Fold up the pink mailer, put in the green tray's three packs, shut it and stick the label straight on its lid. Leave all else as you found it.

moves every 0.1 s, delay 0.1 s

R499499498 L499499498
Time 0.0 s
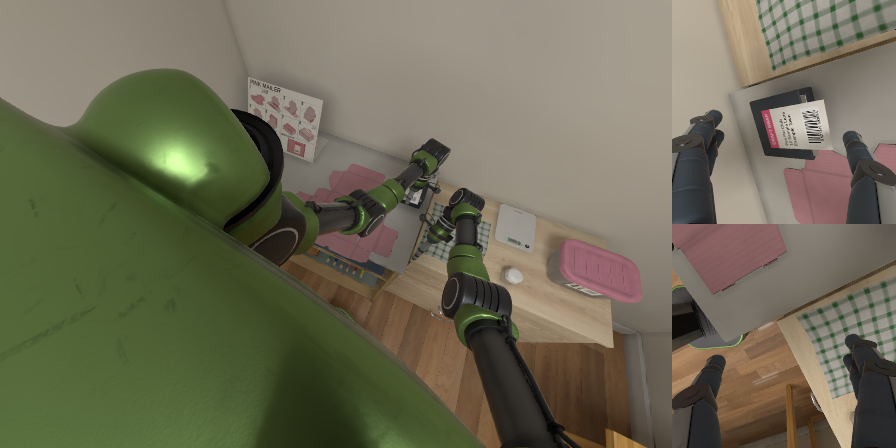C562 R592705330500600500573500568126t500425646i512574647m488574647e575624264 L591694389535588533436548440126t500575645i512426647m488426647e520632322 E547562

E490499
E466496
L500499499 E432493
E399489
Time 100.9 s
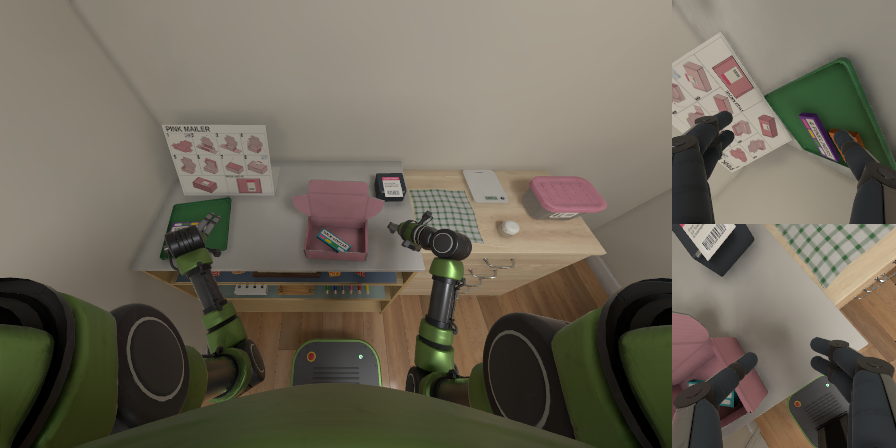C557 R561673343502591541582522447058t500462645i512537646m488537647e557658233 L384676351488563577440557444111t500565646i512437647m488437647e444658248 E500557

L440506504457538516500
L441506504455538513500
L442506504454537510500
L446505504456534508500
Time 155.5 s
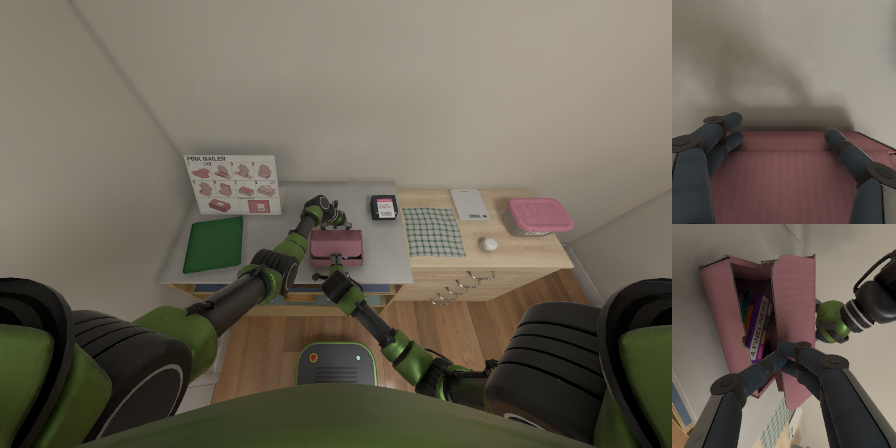C557 R504705338499547588500412547000t500495644i512502646m488503646e565658235 L503726385500598521600502491090t500554645i512447647m488447646e464638298 E500557

R500516515i500498499
R500514517t500505498m500497498
R500511516i500497498m500496498
R500508512t500506497i500496498
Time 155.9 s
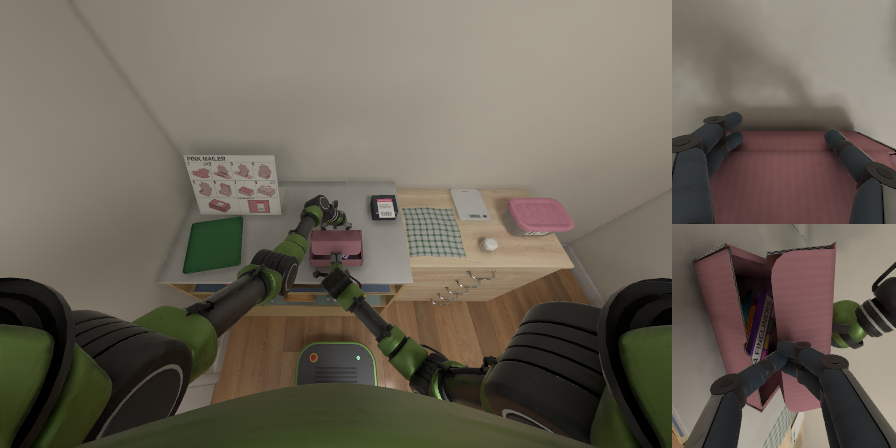C557 R504711342499547588500412547000t500495644i512501646m488503646e562658238 L503726385500598521600502491090t500554645i512447647m488447646e464638297 E500557

Rt500507497i500495498m500495498
Rt500507497 Lt500501501m500499501
Rt500508496i500494497m500494497
Rt500506498i500495498m500496498
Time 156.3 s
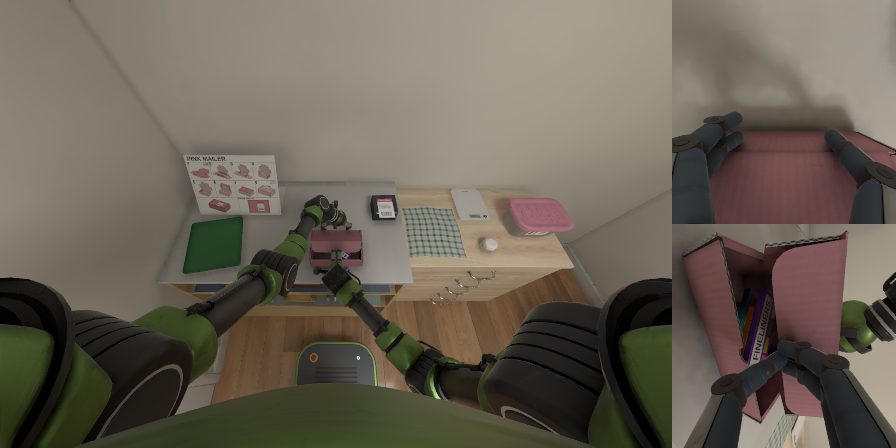C557 R504713345499547588500412547000t500496644i512502646m488502645e560658239 L503726385500598521600502491090t500554646i512447647m488447647e464638297 E500557

Rt500500501i500499500m500500501 Lt500501500m500499500
Rt500499500i500501500 Lt500496500i500504500m500503500
Lt500490500i500508500m500508500
Lt500485499i500512500m500512500
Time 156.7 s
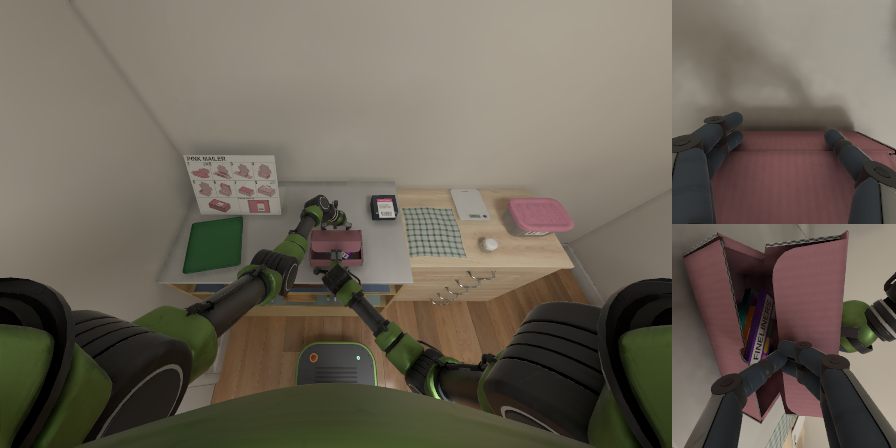C557 R504713345499547588500412547000t500494645i512503646m488503646e560658240 L503726385500598521600502491088t500553646i512449647m488448647e464638297 E500557

Ri500499500 Li500508500m500510500
R500497494t500501500 Lt500497500i500501500m500504500
R500492485500501500500 Lt500505500i500496500m500499500
R500486478 Lt500507500i500494500m500498500
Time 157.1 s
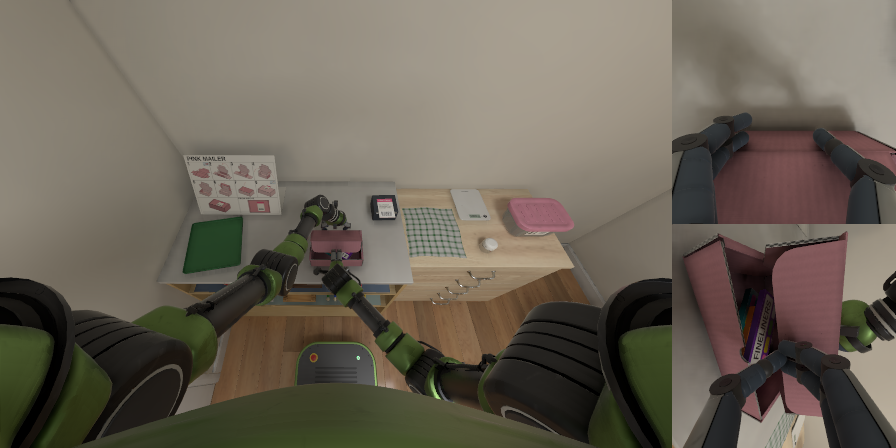C557 R504713345499547588500412547000t500494644i512503646m488502646e560658239 L503726385500598521600502491069t500542646i512457647m488454647e464638297 E500557

R500480475m500500499 Lt500507500i500494500m500497500
R500475478 Lt500506500m500497500
R500472481t500502499 Lt500505500i500497500
R499474486499500500500t500499500i500501500m500502500 Li500498500m500497500
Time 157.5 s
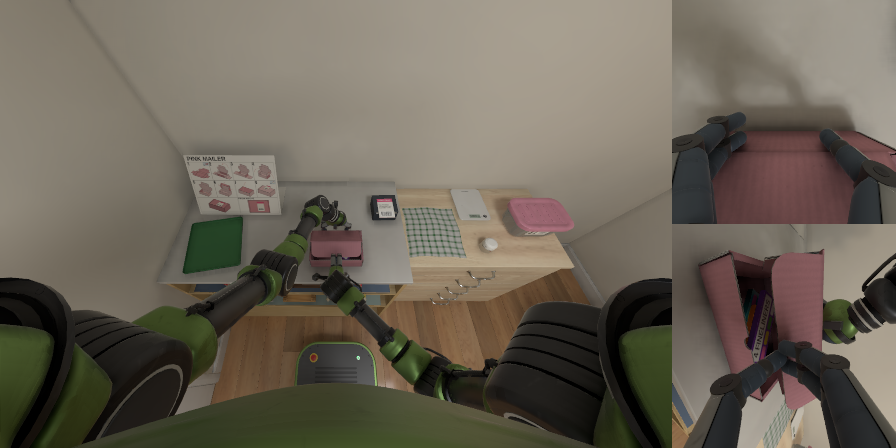C557 R504706337500547588500412547000t500494645i512503646m488503646e564658235 L503726384500598521600502491081t500549646i512451647m488451647e464638297 E500557

R499479489497500500500t500492501i500509500m500509501 Lt500503500i500498500
R499484493494500500500t500484502i500511500m500513501
R500486496493500500500t500484501i500518501m500517501
R500486500491500500500 Li500499500
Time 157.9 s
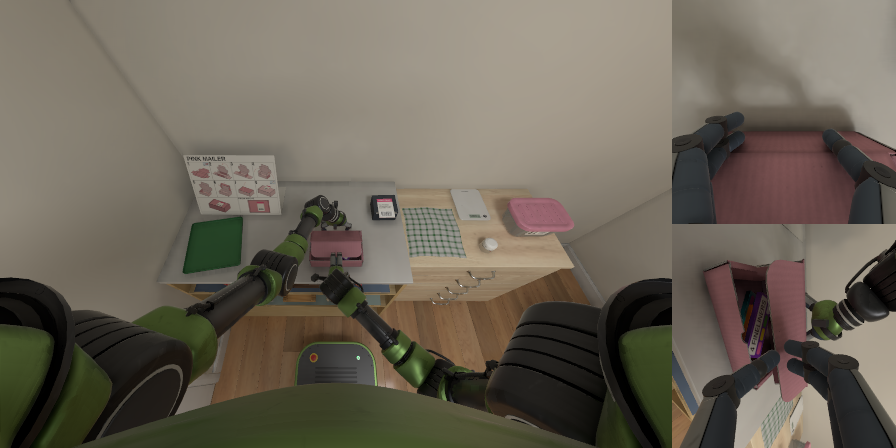C557 R504699334500551586500414551011t500484646i512511646m488512646e566658234 L503726384500598521600502491086t500552646i512449647m488449647e464638297 E500557

R500485504490500500500i500509500
R500485507489500500500
R499485510489500500500
R500488513489500500500 Lt500501500
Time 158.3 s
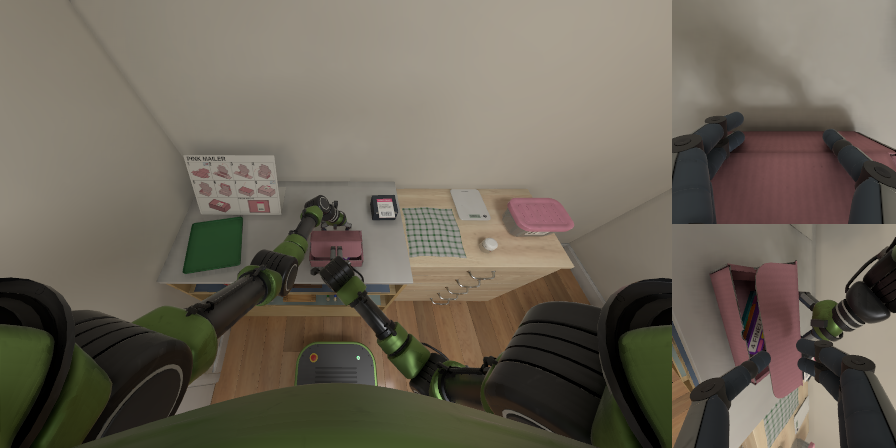C557 R504695335500561579500421561028t500477646i512522647m488522647e562658237 L503726384500598521600502491087t500552646i512448647m488449647e464638297 E500557

R500491516489500500500
R500495519488501500500
R500497521489500500500
R500499517491500500500
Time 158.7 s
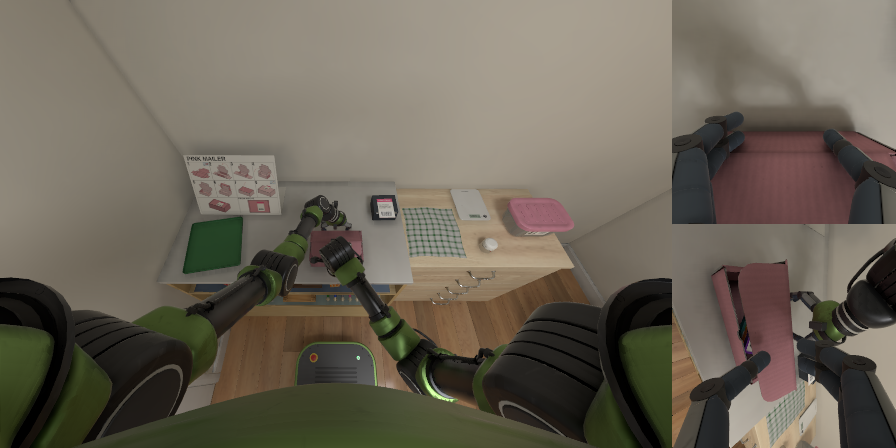C557 R504692341500571570500430571029t500476646i512522646m488522647e556658245 L503726384500598521600502491087t500553646i512448647m488449647e464638297 E500557

R500499510
hold
hold
hold
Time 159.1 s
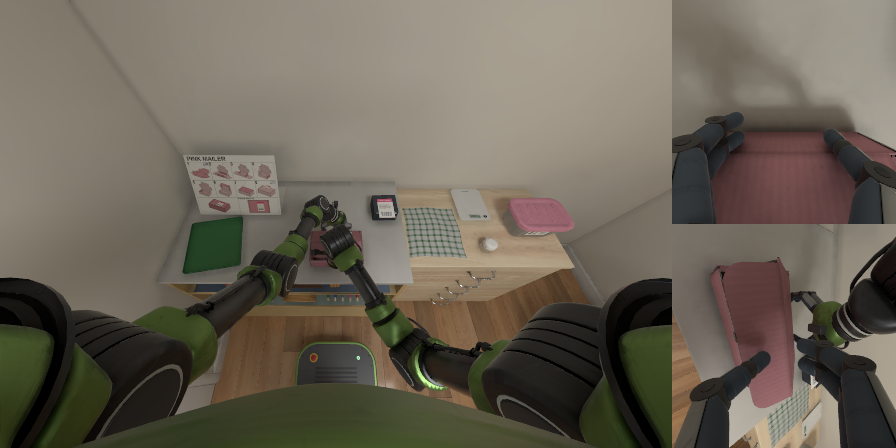C557 R504692344499575566500434575029t500476646i512522647m488522647e552657251 L503726384500598521600502491087t500553646i512448647m488448647e464638296 E500557

hold
hold
R500500499
R500501499
hold
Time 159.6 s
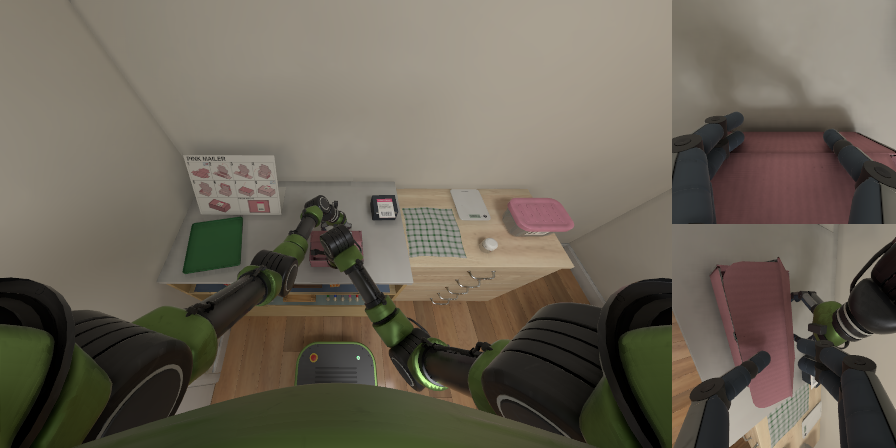C557 R504692344499575566500434575029t500476646i512522647m488522647e552657251 L503726384500598521600502491088t500553646i512448647m488448647e464638297 E500557

hold
Lt500501500i500499500m500499500
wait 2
R504502500t500497500i500503500m500503500
R507505500
R510508501499501499500
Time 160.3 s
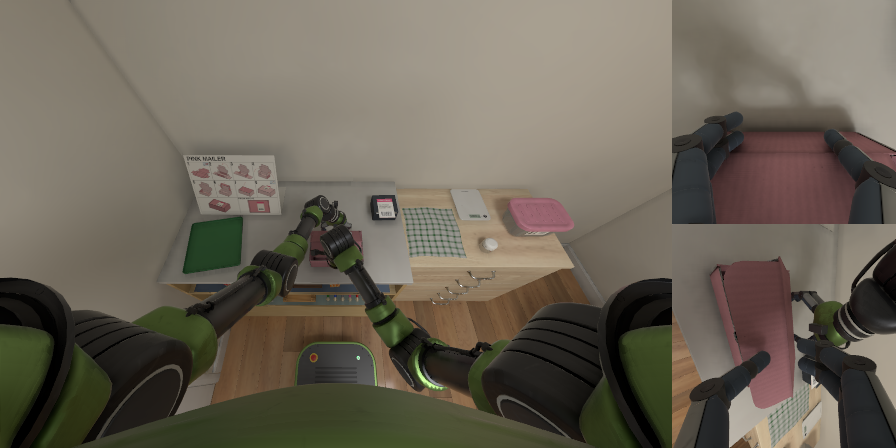C557 R504693344499575566500434575030t500476646i512523647m488523647e552657251 L503726384500598521600502491089t500554646i512448647m488448647e464638297 E500557

R510509501
R507511502
R504512504
R502514506
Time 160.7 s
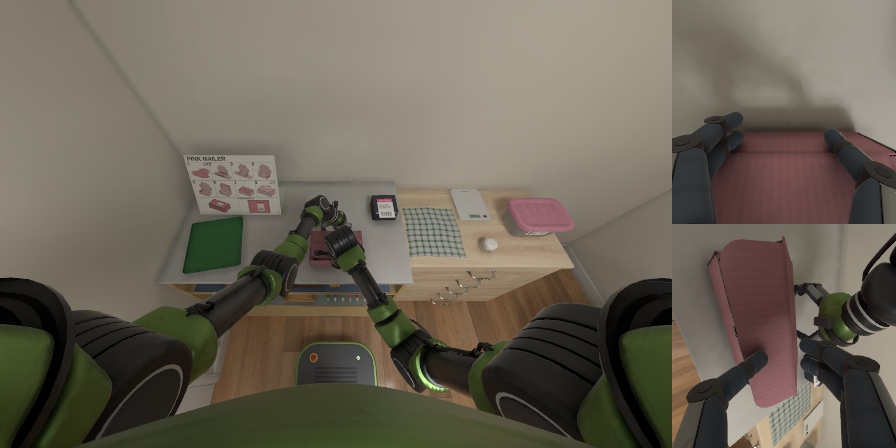C557 R507696345501576565500435576034t500474646i512525647m488525647e553657250 L503726384500598521600502491089t500554646i512448647m488448647e464638297 E500557

R501514507
R500515508
R500515508t500499500
R500515509
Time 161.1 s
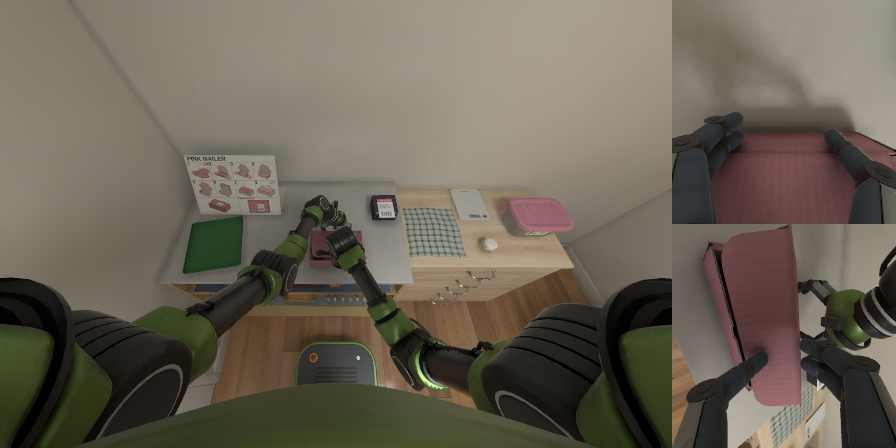C557 R508701348501576565500435576034t500474645i512525647m488525647e552657251 L503726384500598521600502491089t500554646i512448647m488448647e464638297 E500557

R500514509
R500514507 Lt500501499m500499499
R500514503
R500514500
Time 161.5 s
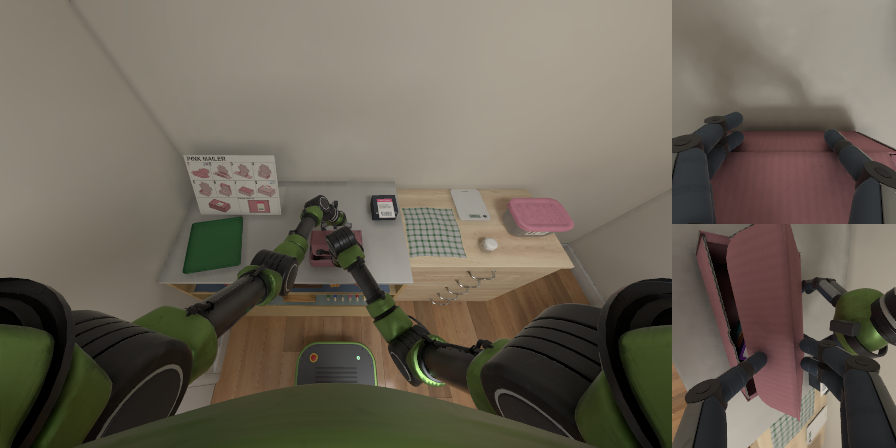C557 R508706350501576565500435576035t500473645i512525647m488525647e551657253 L503726384500598521600502491089t500554646i512448647m488448647e464638297 E500557

R500514497
R500514497
R500514497500500500500t500501500 Lm500499500
R500514497
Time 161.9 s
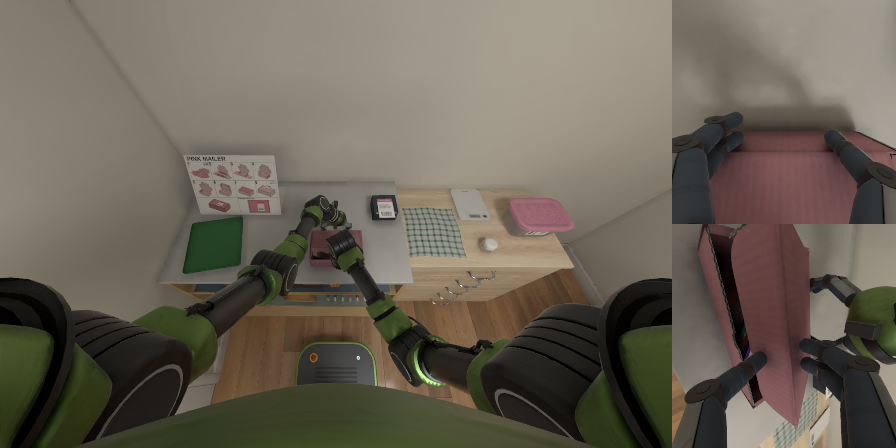C557 R508711350501576565500435576035t500473645i512525647m488525647e552657253 L503726384500598521600502491089t500554645i512448647m488448646e464638297 E500557

R500513498499500500500 Lt500501500m500498500
R500510498
hold
hold
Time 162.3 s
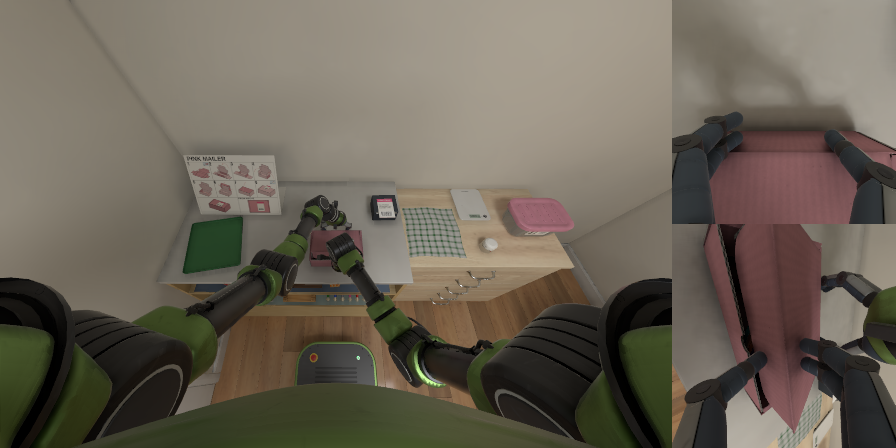C557 R508715349501577564500436577035t500473645i512525647m488525647e552657253 L503726384500598521600502491090t500554645i512448647m488447647e464638297 E500557

Lm500499500
Rt500501501
hold
Rm500500499
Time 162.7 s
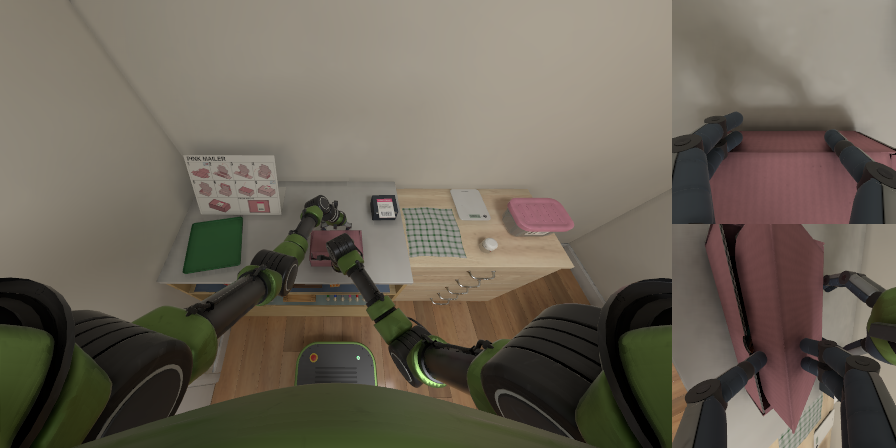C557 R508715349501577564500436577036t500473646i512525647m488526647e552657253 L503726384500598521600502491090t500554645i512448647m488447647e464638297 E500557

Rt500502500
R500500500496500500500t500496500i500506500m500506500
R500500498489500500500t500495499
R500500497482499500500t500494499
R500500496478499500500t500496500m500502500 Lt500501501m500501500
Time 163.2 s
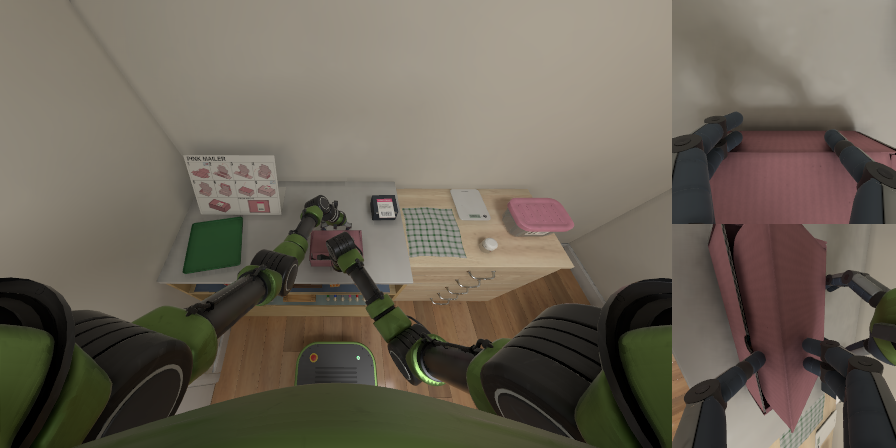C557 R508716349501580560500440580042t500470646i512529647m488529647e551657254 L503726384500598521600502491090t500554645i512448647m488446647e464638297 E500557

R500502495480500501500t500498500
R500506494486500500500t500501500
R500512493491500500500i500499500m500499500 L499493501
R500515494495500500500 L498483505t500499499
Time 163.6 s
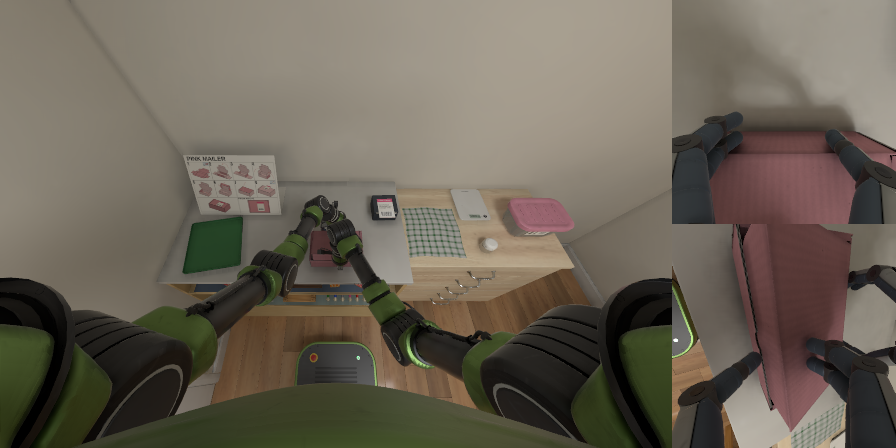C557 R508717347500591541500459591048t500467645i512532647m488532647e547655262 L503726384500598521600502491091t500555646i512448647m488447647e464638296 E500557

R500515495496500500500i500498500m500498500 L493471506
R500515496496500500500i500497500 L487462504
R500515497m500497500 L480456498499500499500
R500514498497500500500i500496500 L474453493498499496500
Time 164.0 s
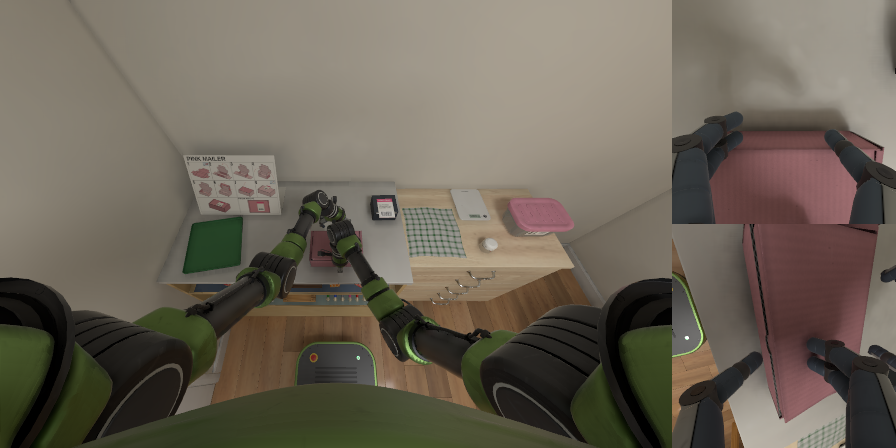C557 R508722346500593536500464593048t500468645i512533647m488533647e546654265 L502718386500598521600502491090t500554645i512448647m488447647e463640295 E500557

R500510499 L470453488496498493500
R500505499m500497499 L466455484494496489500
Rm500497500 L464457482493495487500
Ri500496500 L463458481492495485500
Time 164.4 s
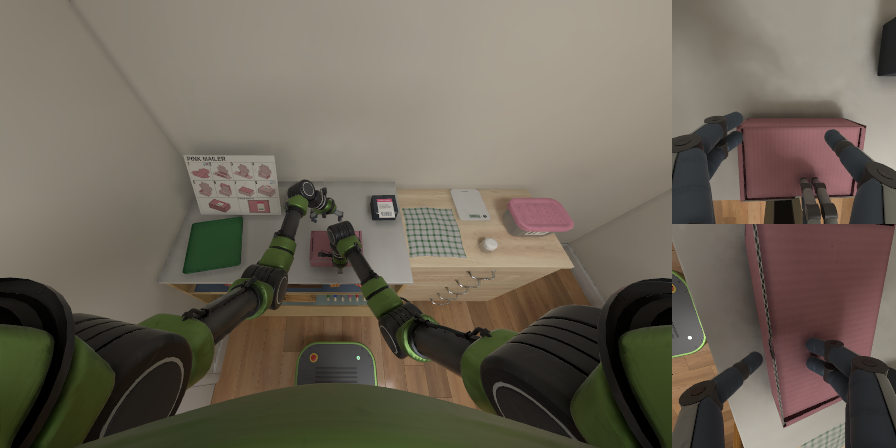C557 R508724346500594535500465594047t500468645i512532647m488532647e546654266 L492703383507598518600494493090t500554645i512448647m488447647e457645289 E500557

Rm500496500 L462458481492495485500
L462458480491495485500
Ri500495500 L462458480492495485500
Rm500496500 L463458480492495485500
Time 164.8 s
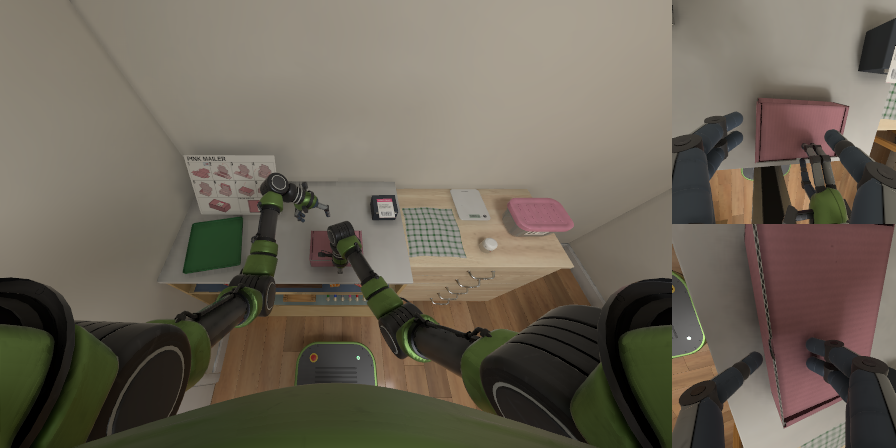C557 R508725346500593536500464593047t500468645i512532646m488532646e546654266 L480689377523597510597477501090t500554645i512448647m488447647e449647285 E500557

L469466483493496488500
R500505498 L481478490
hold
Ri500495500 L499497499
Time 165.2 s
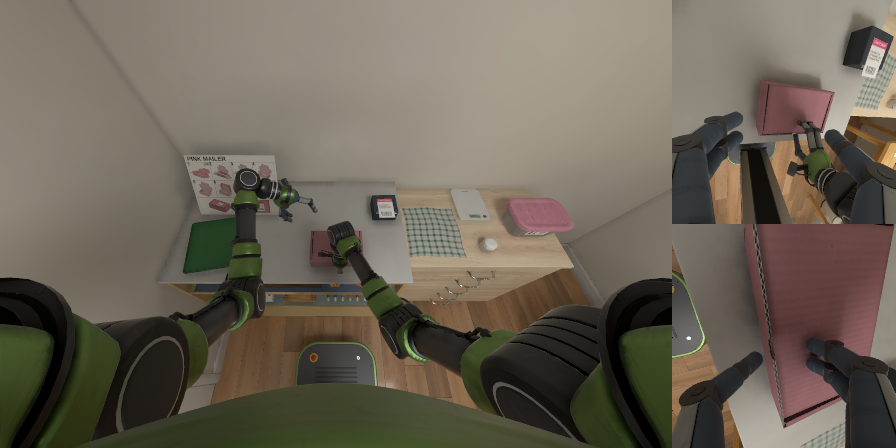C557 R508725346500593536500464593047t500468645i512532646m488532646e546654266 L470677371537593504593463508090t500554645i512448647m488447647e443648283 E500557

Rm500495500
hold
Ri500494500
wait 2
L501500500
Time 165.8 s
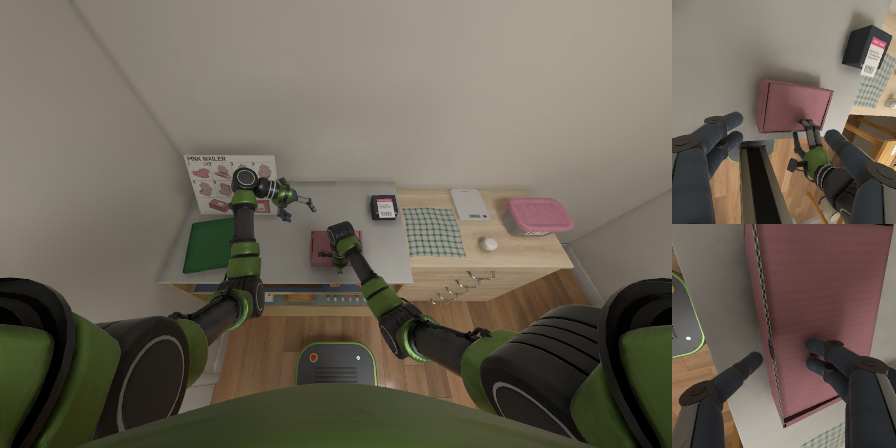C557 R508724346500593536500464593046t500468645i512532646m488531646e546654266 L469676371537593503593463508090t500554645i512448647m488447647e443648283 E500557

hold
hold
hold
Ri500494500
Rm500495500
hold
hold
hold
hold
Ri500493500
Rm500494500
hold
hold
hold
Rm500495500
hold
hold
hold
hold
hold
hold
hold
hold
Ri500494499
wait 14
Rm500496499
hold
hold
R500504497 Lm500499500
R500497497 Lt500502500i500497499m500498500
R501488495500499500500 Lt500495500i500503499m500504500
R507474494509499500500m500496500 Lt500487500i500511500m500512500
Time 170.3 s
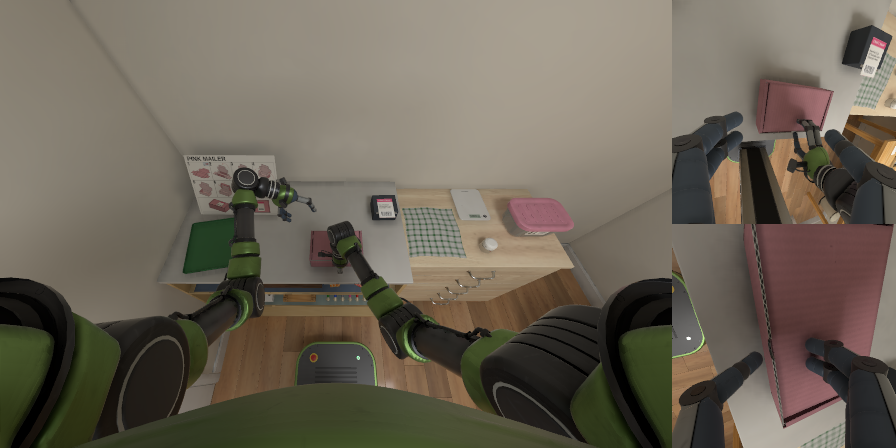C557 R508724346500594535500465594046t500468645i512531646m488531646e546654266 L470676371537593503593463508090t500554645i512447647m488446647e443648283 E500557

R515463495519499500500t500504500i500495500m500496500 Li500513500m500512500
R530466503525500500500t500512500i500495500m500494500 Lt500488500i500513500m500512500
R543476516525500500500m500496500 Lt500488500i500512500m500512500
R552488528522500500500t500505500i500496501m500496501 Lt500488500i500512500m500512500
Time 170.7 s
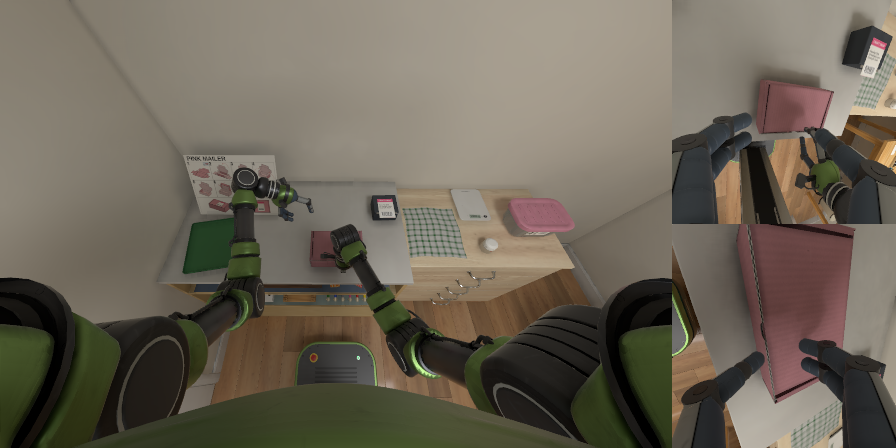C557 R512715345500587550499450587035t500472645i512524646m488525646e552657255 L470676370537593503592463508066t500542645i512459646m488458647e444648282 E500557

R554496536518499500500t500503500i500497501m500497501 Lt500489500i500512500m500512500
R554501539516499500500t500501500i500501500m500501500 Lt500495499i500504499m500504499
R554503539516500500500t500506499i500497499m500497499 Lt500498500i500502500m500503500
R555503538516500500500t500501500i500499500m500498500 Lt500496500i500503500m500503500
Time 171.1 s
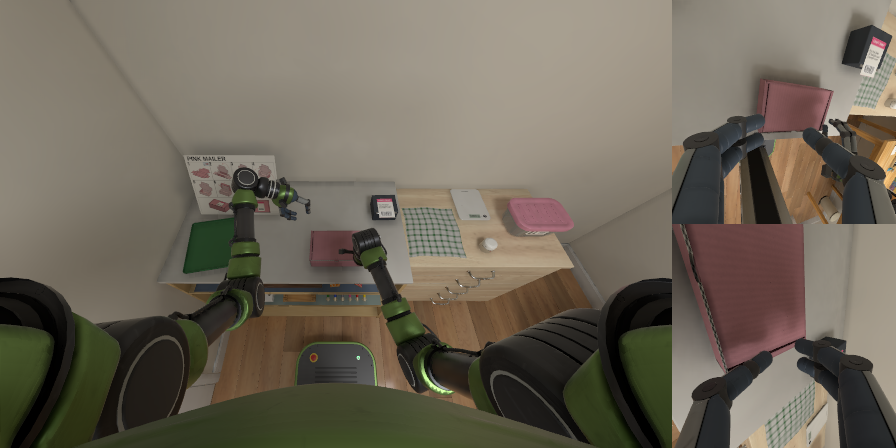C557 R529712357499573568499432573025t500479645i512520647m488521647e556658249 L470676371537593503592463508040t500529645i512472646m488471646e443648283 E500557

R555502537516500500500t500503499i500496499m500497499 Lt500489498i500509499m500509499
R555501537516500500500t500498500i500500501m500499500 Lt500499500i500501500m500501500
R554501538516500500500 Li500500501m500500501
R554502539516500499500t500498501m500500501 Li500498501m500498501
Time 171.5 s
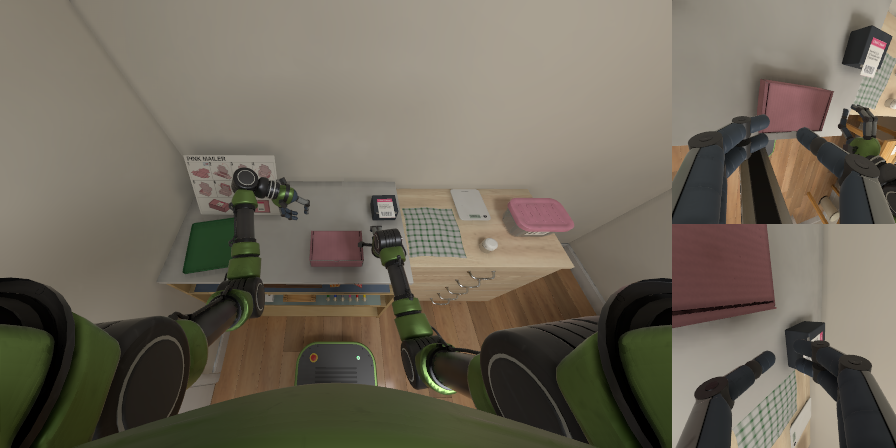C557 R548713370498560580499420560020t500482645i512518646m488519646e558658250 L470676371537593504592463508029t500522644i512476646m488476646e443648283 E500557

R552503537515500499500
R537502526
R520501513506500500500i500500499
hold
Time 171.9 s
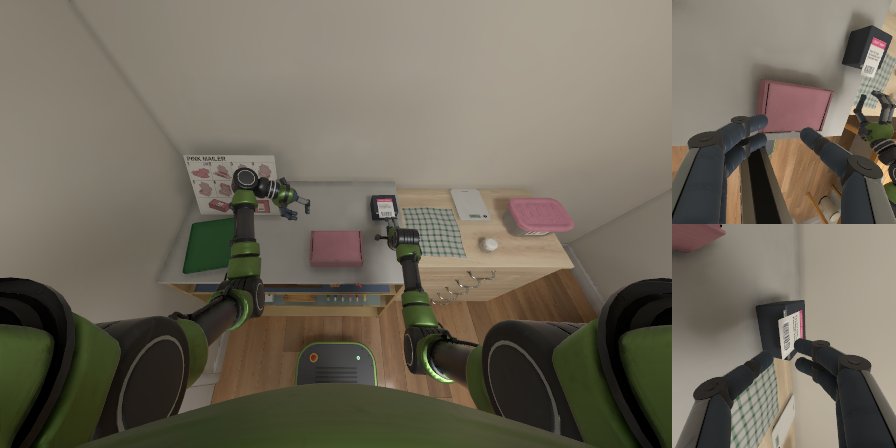C557 R564713382498546589499411546023t500480646i512519647m488519647e560657255 L470676371537593503593463508035t500527645i512474647m488474647e443648283 E500557

hold
hold
hold
hold
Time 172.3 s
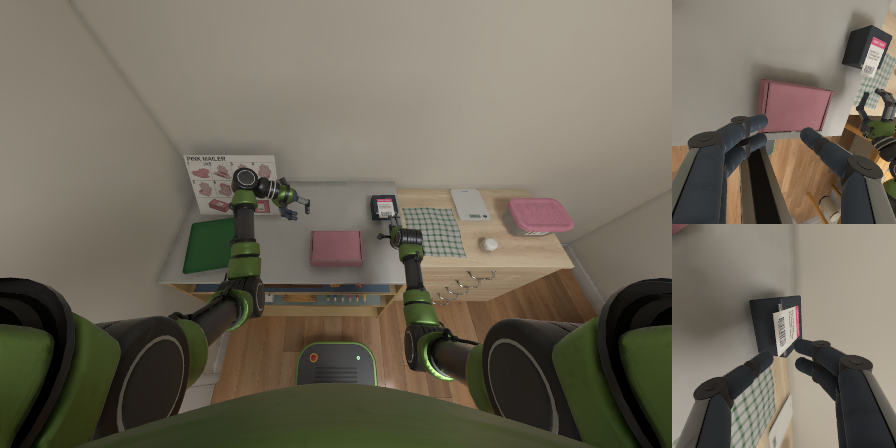C557 R566713383498544590499410544022t500480646i512519646m488519647e560657256 L470676371537593504593463508035t500527645i512474647m488474647e443648283 E500557

hold
R500499500
L500499499
hold
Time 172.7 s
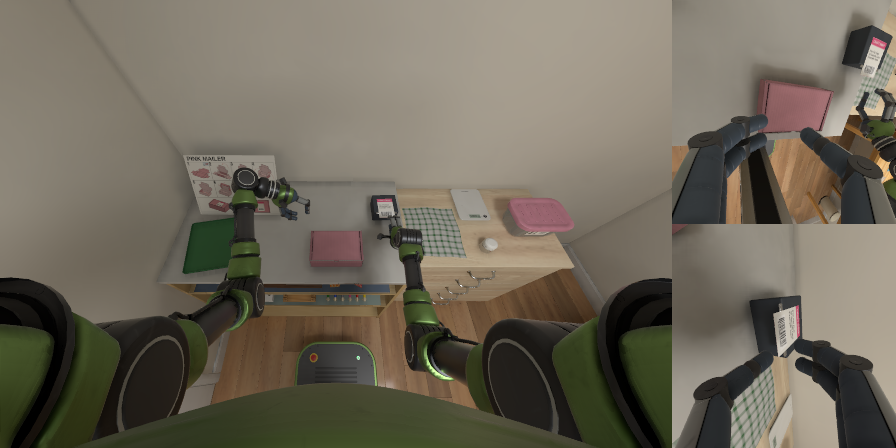C557 R566713384498544590499410544022t500480646i512519646m488519647e560657256 L470676371537593503593463508035t500527645i512474647m488474647e443648283 E500557

hold
R499513511506500500500
R499526522511500500500
R499529528512500500500
R499521528509500500500
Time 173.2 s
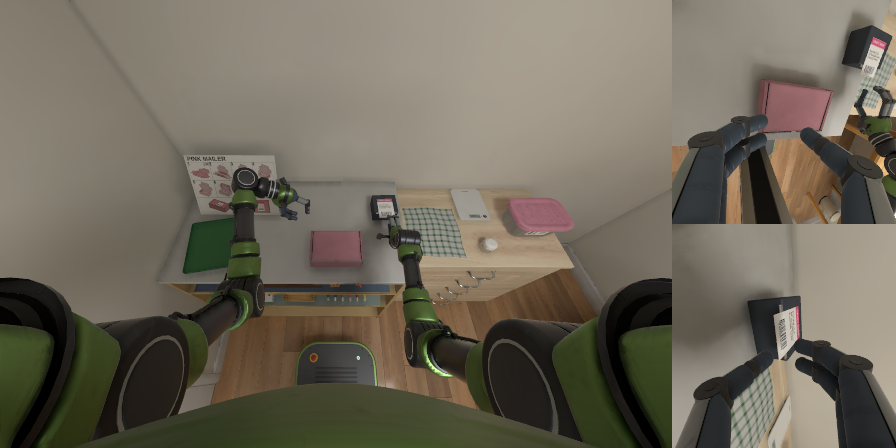C557 R566717387498539592499408539022t500480646i512519646m488519647e560656259 L470676371537593504593463508035t500527645i512474647m488474647e443648283 E500557

R499512525505500501500
R499506522
R500502514
R500500507
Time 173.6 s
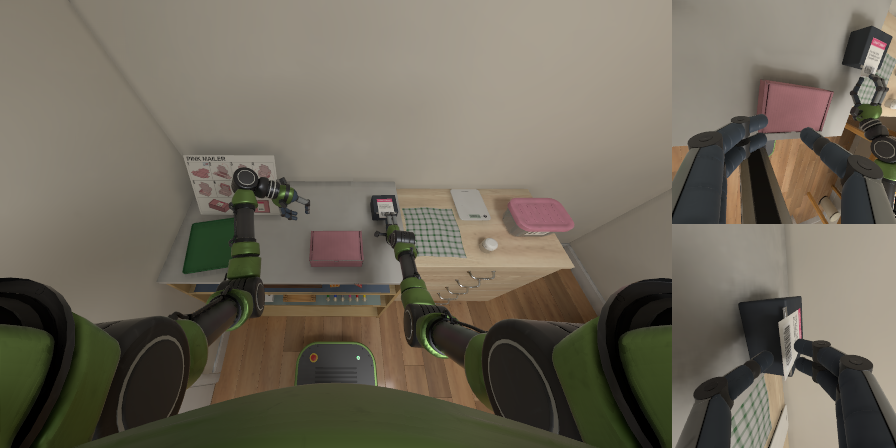C557 R565723396498531595499405531022t500480646i512519646m488519647e561654269 L470676371537593503593463508035t500527645i512474647m488474647e443648283 E500557

hold
Rt500505500i500497501m500495500
Ri500496501
Rt500505500i500495500m500494500
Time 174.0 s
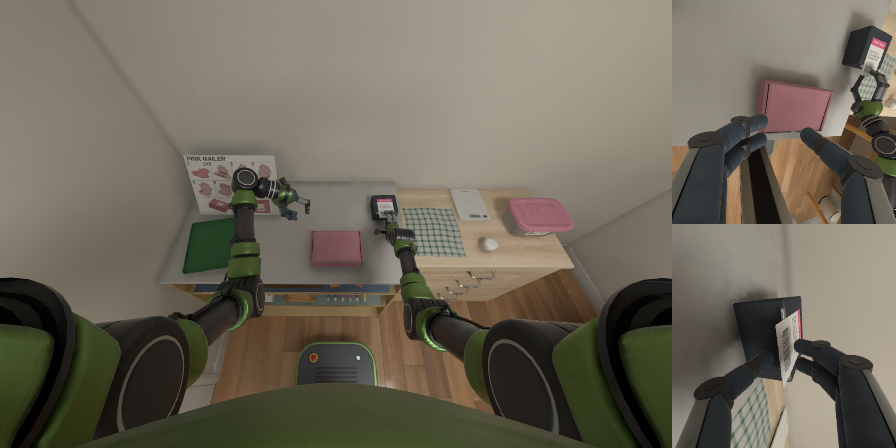C557 R565723398498531595500405531021t500481646i512519646m488518647e561653272 L470676371537593503593463508035t500527645i512474647m488474647e443648283 E500557

Rt500505500i500494500m500494500
Rt500505500i500494500m500494500
Rt500505500i500494500m500494500
Rt500505500i500494500m500494500
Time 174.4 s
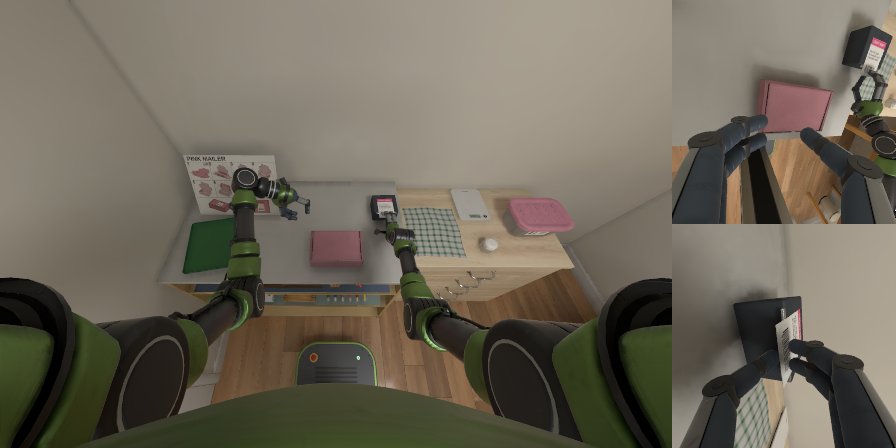C557 R565723398498531595500405531007t500487646i512513647m488511647e561653272 L470676371537593503593463508035t500527645i512474647m488474647e443648283 E500557

Rt500505500i500494500m500494500
Rt500502499i500498499m500498499
Rt500505497i500496497m500495497
Rt500509495i500494496m500493496
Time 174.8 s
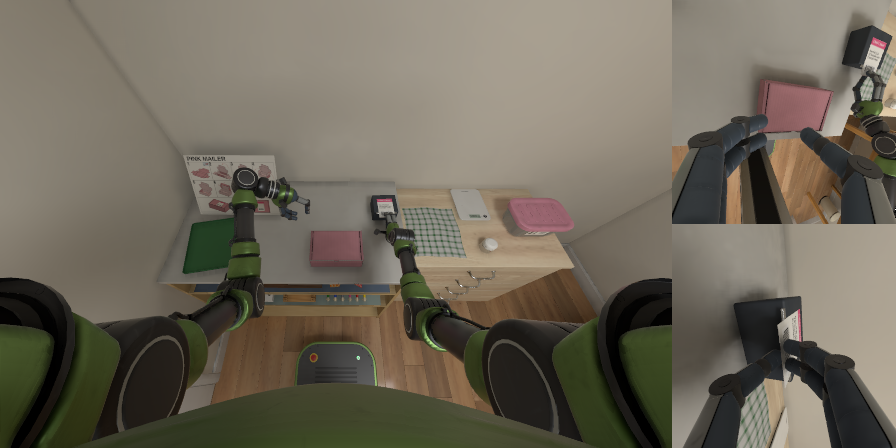C557 R565723398498531595500405531000t500491646i512508647m488507648e561653272 L470676371537593503593463508035t500527645i512474647m488474647e443648283 E500557

Ri500493497m500492496
hold
hold
R500491495
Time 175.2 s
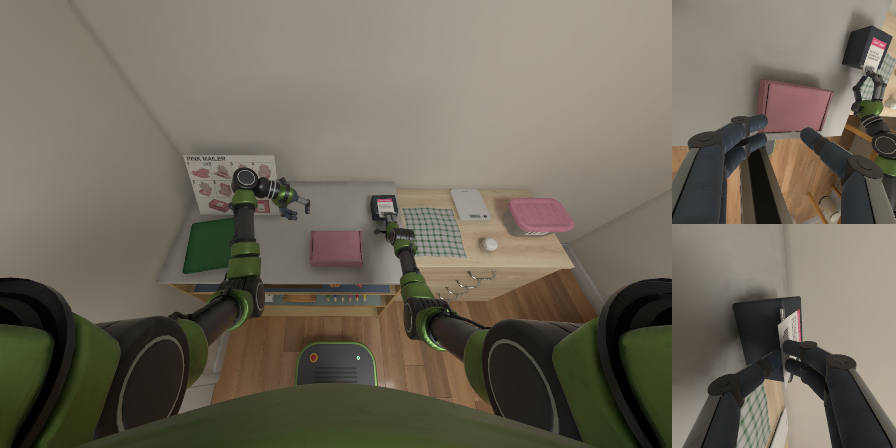C557 R565723398498531595500405531000t500492645i512507646m488507646e561653272 L470676371537593503593463508035t500527645i512474647m488474647e443648283 E500557

R500482491
R500475483
R500471476
R501466474
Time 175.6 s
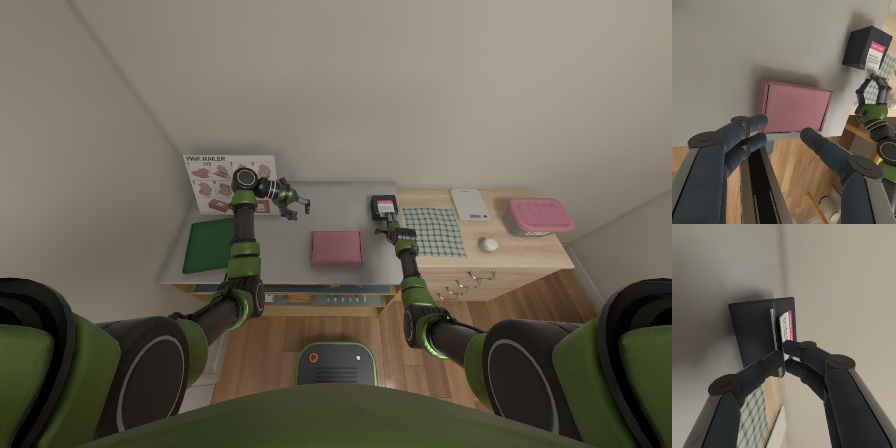C557 R565718395498532595500405532000t500493644i512506646m488506646e561654267 L470676370537593503593463508035t500527645i512474647m488474647e443648282 E500557

R500463474
R494460473
R485462471501500500500
R470471468
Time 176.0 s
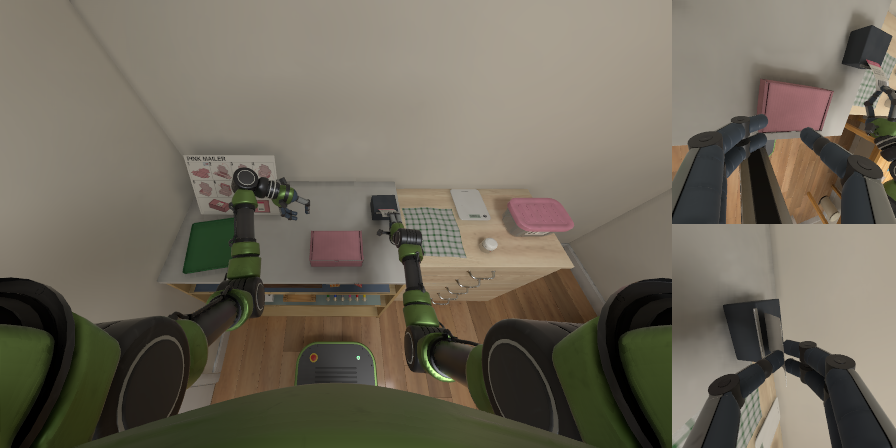C557 R565705387498532595500405532000t500493644i512506646m488506646e560657255 L469676371537593503593463508035t500527645i512474647m488474647e443648283 E500557

R457483465502501500500
R448493464
R444497464
R443498464502500500500
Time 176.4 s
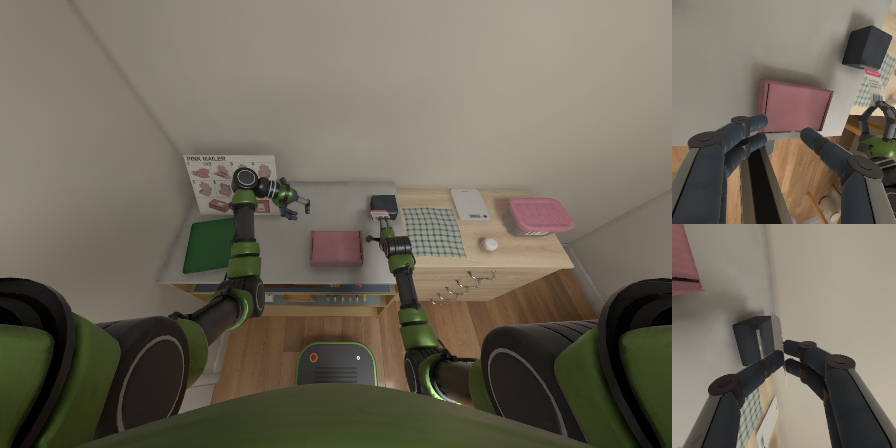C557 R550700375499531595500405531000t500493644i512506646m488506646e559658243 L470676371537593503593463508035t500527645i512474647m488474647e443648283 E500557

R444499465
R444499465
R444499465501500500500
R444499464501500500500
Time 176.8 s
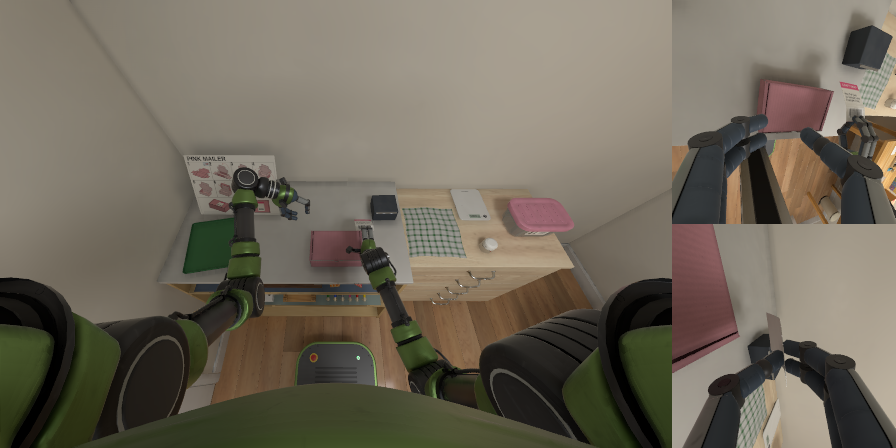C557 R531699364499529596500404529000t500493644i512506646m488506646e561658235 L470676371537593503593463508035t500527645i512474647m488474647e443648283 E500557

R445500465502500500500 L503502499
R452507472503500500500 L519514499500501504500
R461516480505500500500 L536528500499501509500
R476523491506500501500 L550538501499502514500
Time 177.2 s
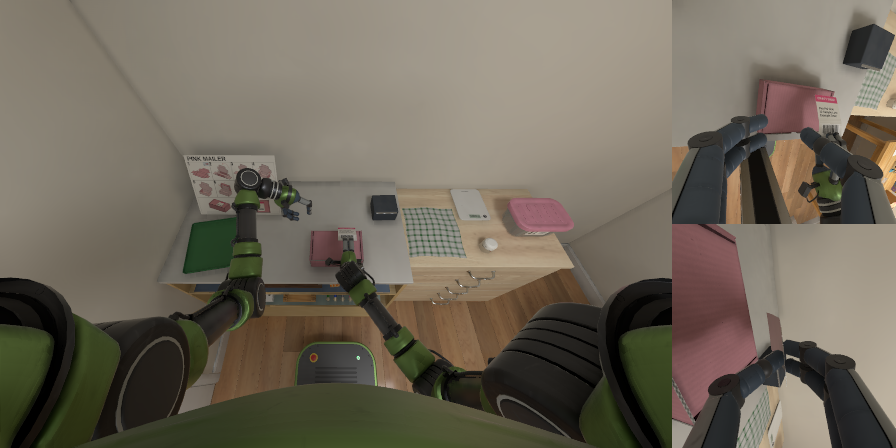C557 R514700353500527596499404527000t500493644i512506646m488506646e564658234 L473679371535594503593465508035t500527645i512474647m488474647e444648283 E500557

R489528498505499501500 L556542502500502516500
R497528500501499501500 L557543502500502516500
R500526498496499500500 L557544501500502515500
R501520496489500500500 L556544500500502515500
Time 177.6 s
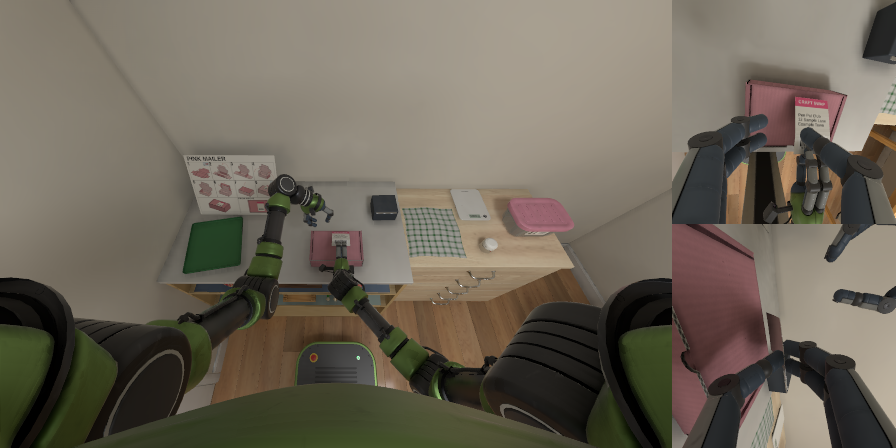C557 R509709352500523597500403523000t500493644i512506646m488506646e562658237 L490693372518598501598482506035t500527645i512474647m488474647e452648284 E500557

R501516495483500500500 L553545499500501514500
R500512496479500500500 L542550498501501509500
R499510496479500500500 L527553496
R499506497484500500500 L513541496501501500500
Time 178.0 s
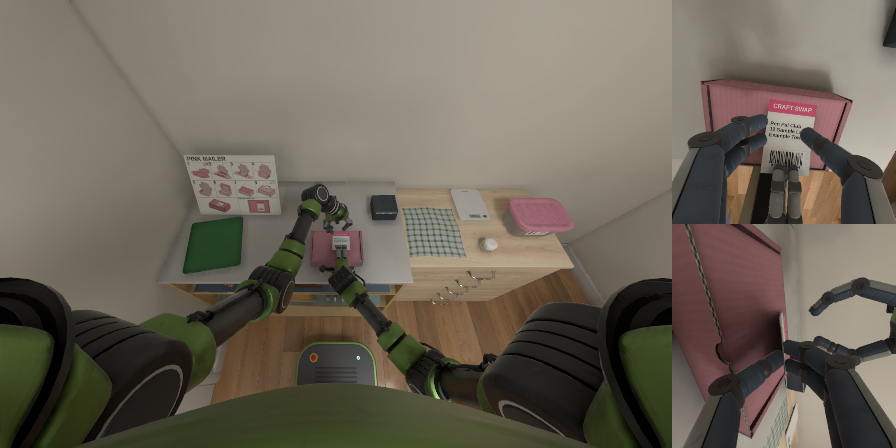C557 R509716351500541591500409541000t500493644i512506646m488506646e560658239 L506710372503600500600497504035t500527645i512474647m488474647e462644288 E500557

L504522497
hold
hold
hold
